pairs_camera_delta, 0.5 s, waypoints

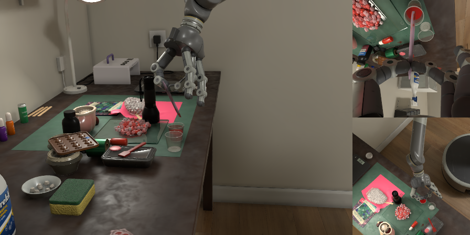R -22 -77 1070, -34 93 -10, 77 22 -60, 1, tips 0 -15 158, 30 94 177, 0 10 161, -30 94 177. Camera 1194, -3 -94 -33

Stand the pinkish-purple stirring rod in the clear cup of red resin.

position x=-10 y=+42 z=+3 rotation rx=-0.5 ry=+1.3 rz=-0.1 grip=-1 thumb thumb_x=+0 thumb_y=+5 thumb_z=-4 index index_x=+0 index_y=+1 index_z=+0 middle middle_x=+0 middle_y=-9 middle_z=-5 ring ring_x=+0 ring_y=+1 ring_z=+0
